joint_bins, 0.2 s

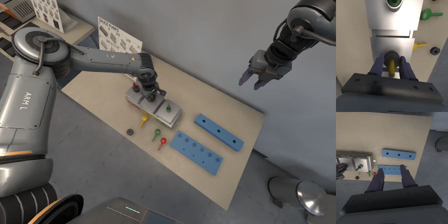R joints 126 20 -126 81 -74 36 -34, 570 -180 459, 0 0 -100, -2 -100 0, 46. L joints 97 29 -129 86 -54 8 -146, 527 229 173, 0 0 -100, -91 40 0, 42. Torso joints 507. Base. Head 19 69. Camera 213 18 864, 34 12 -93, 32 -95 0

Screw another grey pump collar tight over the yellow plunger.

129 128 128 128 127 129 128 123 128 129 129 129 127 128 128 87 126 128 128 128 128 128
